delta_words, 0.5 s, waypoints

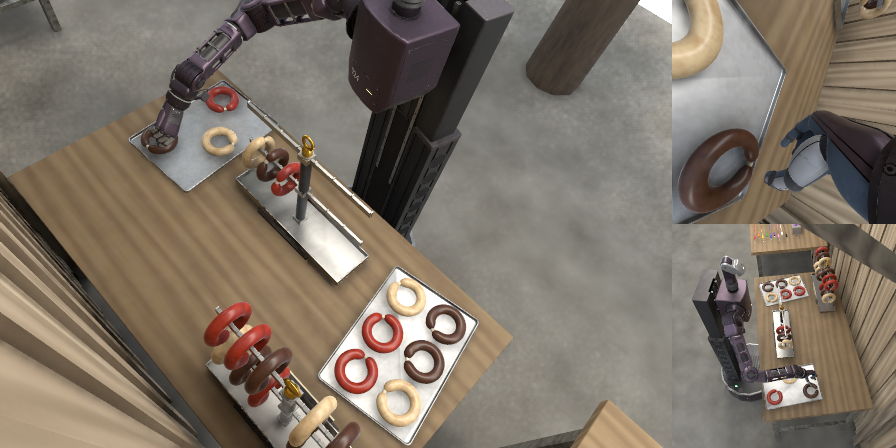R -368 1079 878, -68 73 9, 12 22 -97, 24, tips 13 14 105, 13 65 105, 5 37 62, -9 34 55, -18 32 50. Base. Camera 1158, 10 86 50, 99 -12 0

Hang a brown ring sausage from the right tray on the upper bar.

R right 2 down 61 near 1 tipaway 0 close 1t500500500i500500501m500500500r500500500l500500500 B500500500
